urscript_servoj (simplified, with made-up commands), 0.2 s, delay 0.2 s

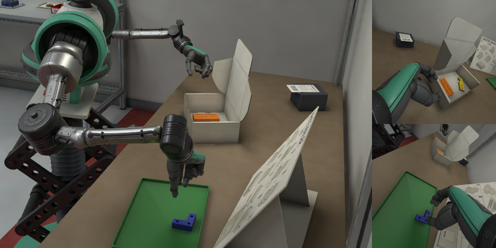R joints -13 65 39 85 102 -101 -81, 346 -528 119, -2 -1 -100, 36 93 -1, 34, tips 15 22 124, 24 71 126, 7 71 126, -10 40 66, -22 39 59. L joints -6 61 9 117 104 -49 19, 441 215 140, -11 -82 -57, -99 11 3, 35, tips 15 -22 124, 24 -72 126, 6 -72 126, -10 -40 66, -21 -39 60. Torso joints 240. Base. Camera 294 -1463 748, 6 90 -44, 100 -5 4
right: servoj([-0.2236, 1.1404, 0.6752, 1.4909, 1.7805, -1.7567, -1.4075])
right: rq_move(164)
right: set_thumb([0.015, 0.022, 0.124])
right: set_index([0.024, 0.071, 0.126])
right: set_middle([0.007, 0.071, 0.126])
right: set_ring([-0.010, 0.040, 0.066])
right: set_little([-0.022, 0.039, 0.059])
left: servoj([-0.1100, 1.0560, 0.1543, 2.0402, 1.8163, -0.8618, 0.3387])
left: rq_move(162)
left: set_thumb([0.015, -0.022, 0.124])
left: set_index([0.024, -0.072, 0.126])
left: set_middle([0.006, -0.072, 0.126])
left: set_ring([-0.010, -0.040, 0.066])
left: set_little([-0.021, -0.039, 0.060])
set_torso([0.240])
set_base([0.000, 0.000, 0.0000])

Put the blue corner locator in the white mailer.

right: servoj([-0.2240, 1.1216, 0.6376, 1.4533, 1.7544, -1.7356, -1.4621])
right: set_middle([0.007, 0.072, 0.126])
right: set_little([-0.021, 0.040, 0.058])
left: set_middle([0.007, -0.072, 0.125])
left: set_little([-0.021, -0.039, 0.059])
set_base([0.000, 0.000, -0.0001])
